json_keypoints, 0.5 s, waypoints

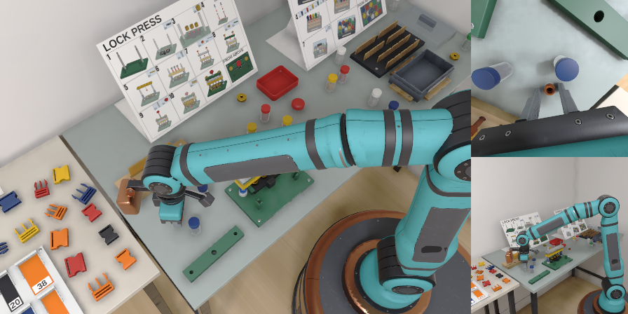R 630 228 19, 0 0 -100, -44 90 0, 34. Camera 304 525 949, 26 -47 -84, -88 -48 0
{"arm": {"points": [630.1, 228.0, 138.5, 641.7, 204.0, 18.4, 618.0, 252.6, 18.6]}}

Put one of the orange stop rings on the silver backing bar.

{"arm": {"points": [629.8, 228.1, 134.0, 641.6, 204.2, 13.9, 617.9, 252.8, 14.0]}}
